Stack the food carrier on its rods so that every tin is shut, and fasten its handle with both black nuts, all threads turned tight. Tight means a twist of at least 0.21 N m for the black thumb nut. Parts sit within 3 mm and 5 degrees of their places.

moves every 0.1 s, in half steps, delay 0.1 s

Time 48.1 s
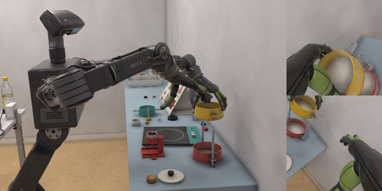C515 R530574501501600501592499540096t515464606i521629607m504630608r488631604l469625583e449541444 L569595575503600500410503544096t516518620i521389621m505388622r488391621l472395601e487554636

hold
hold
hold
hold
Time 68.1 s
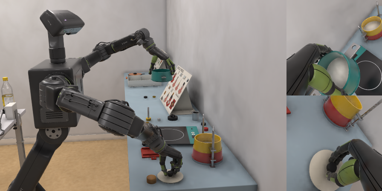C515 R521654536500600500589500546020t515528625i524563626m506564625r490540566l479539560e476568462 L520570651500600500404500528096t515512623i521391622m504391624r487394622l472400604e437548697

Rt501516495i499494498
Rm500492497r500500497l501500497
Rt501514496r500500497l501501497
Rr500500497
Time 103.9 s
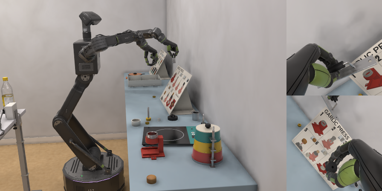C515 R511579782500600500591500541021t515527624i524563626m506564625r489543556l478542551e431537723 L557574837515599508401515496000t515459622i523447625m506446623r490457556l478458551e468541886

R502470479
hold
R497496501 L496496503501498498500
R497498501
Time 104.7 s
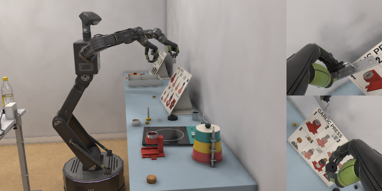C515 R511574777500600500592500540021t515527624i524563626m506564625r489543556l478542551e429537723 L557574837516598509401516495000t515459622i523447624m506446623r490457556l478458551e468541884

R496498507 L493496510i499504499
R496496507
hold
hold
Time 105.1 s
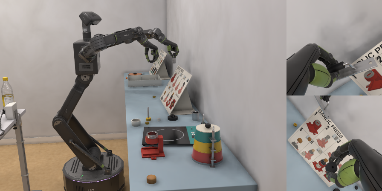C515 R511574778500600500592500540021t515527624i524563626m506564625r489543556l478542551e429537723 L557573838516598509401516495000t514459622i523447625m506446623r490457556l478458551e468541885

hold
hold
R496498503 B500498500
B500495500
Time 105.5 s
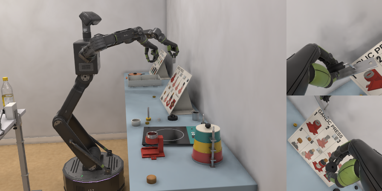C515 R511574778500600500592500540021t515527624i524563626m506564625r489543556l478542551e429537723 L557573838516598509401516495000t514459622i523447625m506446623r490457556l478458551e468541885

B500492500
B500489500
B500485500
B500482500
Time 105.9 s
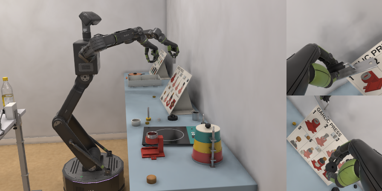C515 R512574774500600500592500540021t515527624i524563626m506564625r489543556l478542551e429537719 L557573834516598509401516495000t514459622i523447625m506446623r490457556l478458551e468541882

Rt501524492 B500479500
B500476500
B500473500
B500471500
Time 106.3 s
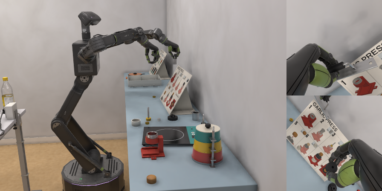C515 R512574764500600500592500540021t514528624i524563626m506564625r489543556l478542551e430537710 L558574825516598509401516495000t514459622i523447625m506446623r490457556l478458551e469541873

B500467500
Lt502495499i499505498 B501464500
B501462500
B500460499
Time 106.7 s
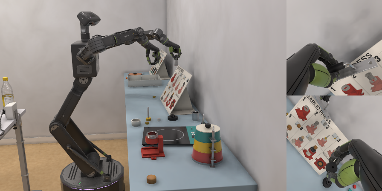C515 R513574747500600500592500540021t514528624i524563626m506564625r489543556l478542551e431537692 L559573808516598509401516495000t514459623i523448625m506446623r490457556l478458551e470541854

Lt502493498m500502500 B500457499
B500455500
B500453500
B500451500
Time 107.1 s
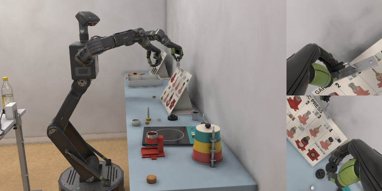C515 R514574728500600500592500540021t514528624i524563626m506564625r489543556l478542551e432537673 L560573788516598509401516495000t515459623i523448624m506446624r490457556l478458551e471541835

B501449500
B501448500
B500446500
B500444500
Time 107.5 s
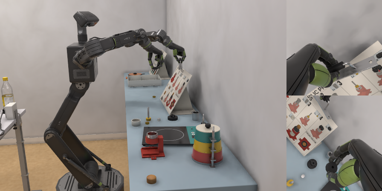C515 R516574705500600500592500540021t514528624i524563626m506564625r489543556l478542551e433537650 L561574765516598509401516495000t515459623i523448624m506447624r490457556l478458551e472541812

B500443499
B500442499
B500441500
B500440500
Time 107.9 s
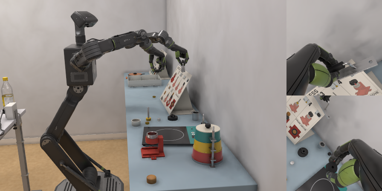C515 R517574682500600500592500539021t514528624i524563626m506564625r489543556l478542551e434537631 L562573742516598509401516496000t515459623i523448624m506447624r490457556l478458551e473541793

B500440500
B501439500
B501439500
B500438500
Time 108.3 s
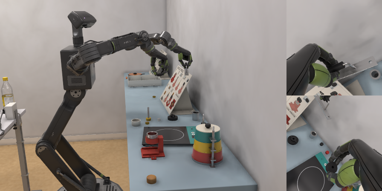C515 R518574656500600500592500539021t514528624i524563626m506564625r489543556l478542551e436537604 L564573716516598509401516496000t515459623i523448624m506447624r490457556l478458551e475541767

B500439500
L494496504 B501438499
B501438499
B500440500
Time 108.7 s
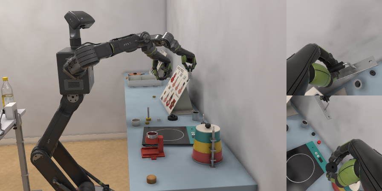C515 R520574628500600500592500539021t514528624i524563626m506564625r489543556l478542551e437537577 L565573689516598509401516496000t515459623i523448624m506447624r490457556l478458551e477541739

B500440500
Lt501493498m500503499 B500441500
Rt503524492m500489496 B500442500
B500444500
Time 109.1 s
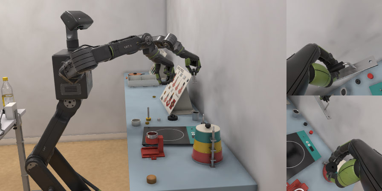C515 R521574602500600500592500539021t514528624i524563626m506564625r489543556l478542551e439537551 L567574662516598509401516496000t514459623i523448624m506447624r490457556l478458551e478541713

B500445499
B500446499
B501447500
B501449500
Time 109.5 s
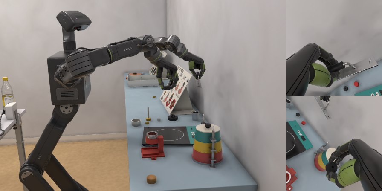C515 R522574578500600500592500539021t514528624i524563626m506564626r489543556l478542551e440537526 L568574638516598509401516496000t514459623i523448624m506447624r490457556l478458551e479541689

B500452500
B500453500
Rt503523493 B500455500
B500457500
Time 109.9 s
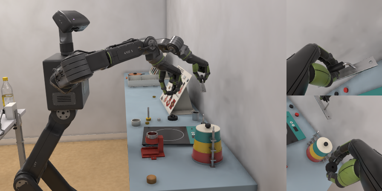C515 R523574557500600500592500539021t514528624i524563626m506564626r489543556l478542551e441537505 L569574617516598509401516496000t514459623i523448624m506447624r490457556l478458551e481541667

B500460500
B501463500
B501465500
B500468500
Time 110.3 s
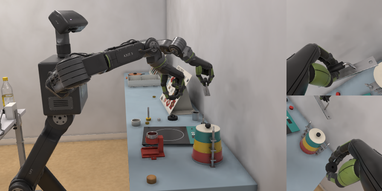C515 R524574539500600500592500539021t515527624i524563626m506564626r489543556l478542551e442537487 L570573599516598509401516496000t514459623i523448624m506447624r490457556l478458551e482541649

B500471500
B500474500
B500477500
B500479499
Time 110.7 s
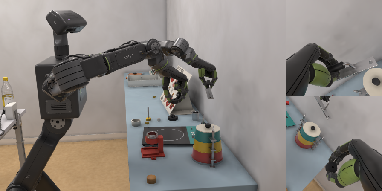C515 R525574527500600500592500539021t515527624i524563626m506564626r489543556l478542551e443537474 L571574587516598509401516496000t514459623i523448624m506447624r490457556l478458551e482541636

B500482500
B500486500
B500489500
B500492500
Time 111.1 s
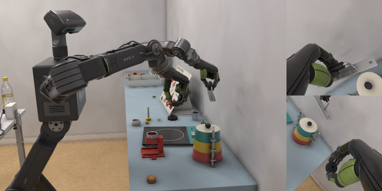C515 R525574519500600500592500539021t515527624i524563626m506564626r489543556l478542551e443537466 L571574579516598509401516496000t514459623i523448624m506447624r490457556l478458551e483541628

B500495500
hold
hold
Lm500503498
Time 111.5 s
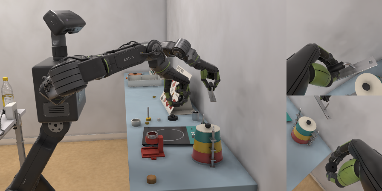C515 R525574518500600500592500539021t515527624i524563626m506564626r489543556l478542551e443537463 L571574578516598509401516496000t514459623i523448624m506447624r490457556l478458551e483541626

Rt504522493i498488496m500490496 Lt501496499i500502499m500501499
L495498502t500501500i500499500m500499500
Lt500502500i500498500m500497500
Rt502523492i498487496 Lt500504500i500496500m500496500
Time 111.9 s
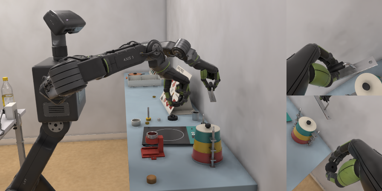C515 R525574518500600500592500539021t516527624i524563626m506564626r489543556l478542551e443537463 L571574578516598509401516496000t514460623i523447625m506446624r490457556l478458551e483541626

Lt500513500i500487500m500487500r500502502l500501502
Lt501518500i500483500m500482500r500501503l500501503
Lt501518500i500487501m500483501r500502507l501502506
Lt501508500m500494501l500501504
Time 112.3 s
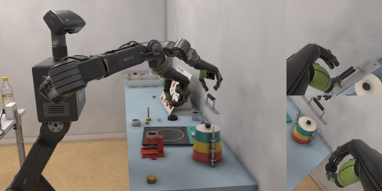C515 R525574518500600500592500539021t516528624i524563626m506564626r489543556l478542551e443537463 L571574578516598509401516496029t515476624i523432625m506430624r490459558l478459553e483541626

Lt500500501m500501501l500500503
Li501500500r500500502l500500502
Lt500497500r500500502
L496498503r500500502
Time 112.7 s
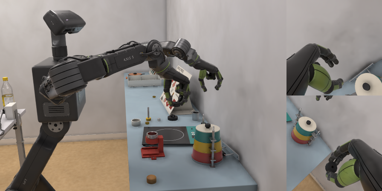C515 R525574518500600500592500539021t516528624i524563626m506564626r489543556l478542551e443537463 L571574578516598509401516496035t515479625i524429625m506428625r490460563l478460558e483541626

Lt500499500r500500502l501500501
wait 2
Ll500501501
L496498503
L497498501
hold
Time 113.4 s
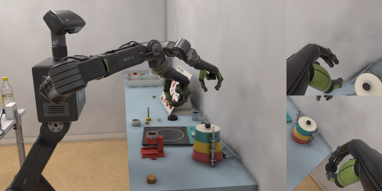C515 R525574518500600500592500539021t516528624i524563626m506564626r489543556l478542551e443537463 L571574578516598509401516496034t515478624i524429625m506428625r490460566l479461559e483541626

hold
hold
Rt501523492m500489495 Li500499500
Lt518491500i501486500m500494502r500500502
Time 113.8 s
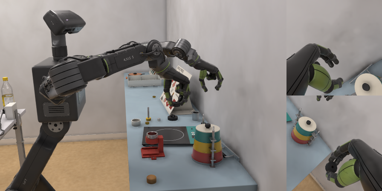C515 R525574518500600500592500539021t516528624i524563626m506564626r489543556l478542551e443537463 L571574578516598509401516496034t515478624i524429625m506428625r490460566l479461560e483541625

Lt541473492i502462495m500472504r499499521l500501507
Lt550454476i502444484m500448497r495469550l496490532
Lt532441460i501449476m498438483r493416542l486452543
Lt501444458i500471481m498454479r493400507l481424522
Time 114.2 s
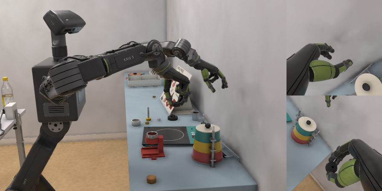C515 R525574518500600500592500539021t515528624i524563626m506564625r489543556l478542551e443537463 L572574578516598509401516496045t565444610i526380617m506387627r488446607l479458583e483541625

Lt488464472i500488490r497434485l485430493
Lt494487488i500497497l492466485
Lt495498501i501504504m500510507r501500500l497491492
Lt494508511i502514511m500554518r502527515l500510507
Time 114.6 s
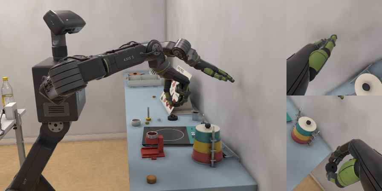C515 R525574518500600500592500539021t515528624i524563626m506564625r489543556l478542551e443537463 L571574578516598509401516496026t562400576i527362603m504356611r483362604l458382590e483541625

Lt485514516i503519514m501597493r505580507l509549514
Lt478519514i502521513m501588451r507596466l518577487
Lt480512508i501515508m496547440r505564441l517564457
Lt487508503i500509504m499510466r502520450l513528456
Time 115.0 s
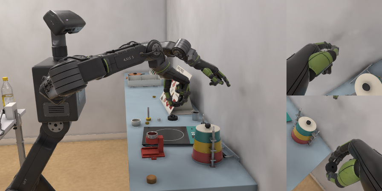C515 R525574518500600500592500539021t515528624i524563626m506564625r489543556l478542551e443537463 L571574578516598509401516496000t541416593i529383618m503458587r489457594l470452593e483541625

Lt495504500i499505502m501501491
Lm501500495l501500494
L494498508t500502500i500501501
L485502530m500499497r500499499l500500498
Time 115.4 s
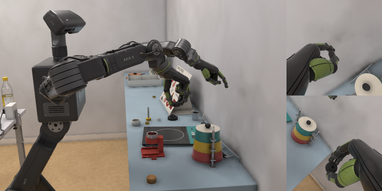C515 R525574518500600500592500539021t515528624i524563626m506564625r489543556l478542551e443537463 L571574578516598509401516496000t533421594i529390621m505460566r490463559l478464558e483541625

L476506557497502501500l500500498e515506586
L467510584
L463514598496502500500l500499498
L459516605496502503500
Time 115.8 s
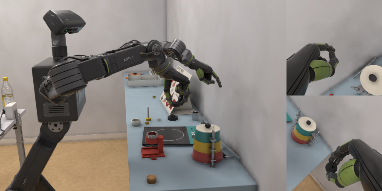C515 R526574518500600500592500539021t515528624i524563626m506564625r489543556l478542551e443537463 L565576594516598507401516497000t533422594i529390622m505460564r490462558l478463555e484541650

L456516601496502503500
L457516599496502503500
L459516600498502504500
L460518603498502504500
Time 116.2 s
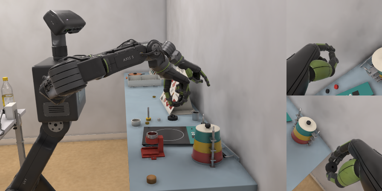C515 R525574518500600500592500539021t515528624i524563626m506564625r489543556l478542551e443537463 L558580613515599504401515498000t533422594i529390622m505460564r490462558l478463555e480542669

L460518603496504503500
L461516601
L460516603498502504500
L459516600498502504500
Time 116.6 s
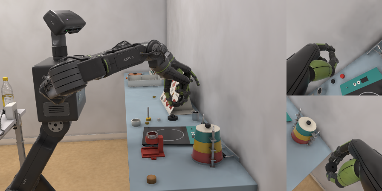C515 R525574518500600500592500539021t515528624i524563626m506564625r489543556l478542551e443537463 L550584635514599502401514500000t533422594i529390622m505460564r490462558l478463555e469546690

L459516600496502503500
L459516600496502503500
L458518602498502504500
L458518602498502504500
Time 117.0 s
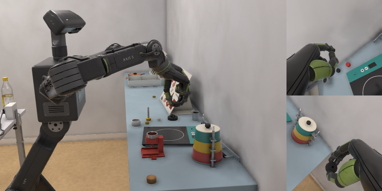C515 R525574518500600500592500539021t515528624i524563626m506564625r489543556l478542551e443537463 L541588657512599500401512501000t533422594i529390622m505460564r490462558l478463555e455550706

L461516601497502501500
L462516599497504501500
L462516595498504504500
L467512580
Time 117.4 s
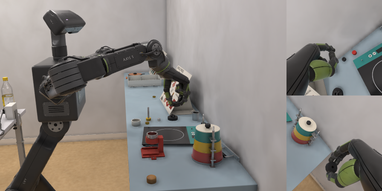C515 R525574518500600500592500539021t515528624i524563626m506564625r489543556l478542551e443537463 L533593679511599497401511503000t533422594i529390622m505460564r490462558l478463555e438555716

L475508559499500502500
L487504531
L494500508
L498498499500500500500
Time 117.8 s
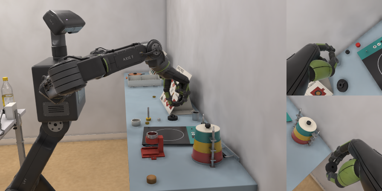C515 R525574518500600500592500539021t515528624i524563626m506564625r489543556l478542551e443537463 L529595689510599496401510504000t533422594i529390622m505460564r490462558l478463555e429558719

L499498497
B500500499
B499502492
B498505480
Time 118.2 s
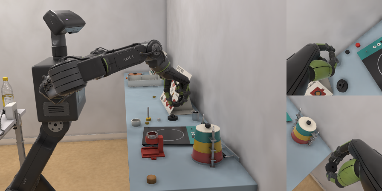C515 R525574517500600500592500538021t515528624i524563626m506564625r489543556l478542551e442537463 L530595688510599496401510505000t533422594i529390622m505460564r490462558l478463555e430558719

B498508466
B497510453
B496513443
B496516435
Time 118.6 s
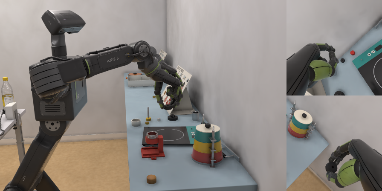C515 R515574508500600500596500528021t515528624i524563626m506564625r489543556l478542551e430537463 L539595677509599495402510515000t533422594i529390622m505460564r490462558l478463555e440558719

B496517430
B495517427
Rt503524492i498486495 B495517425
B496517429
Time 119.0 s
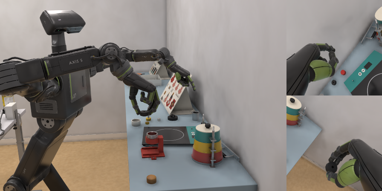C515 R490574491500600500600500504021t515528624i524563626m506564625r489543556l478542551e394537469 L554595649508599493408510539000t533422594i529390622m505460564r490462558l478463555e471558713

B496516432
B496514440
B497512450
B497509460
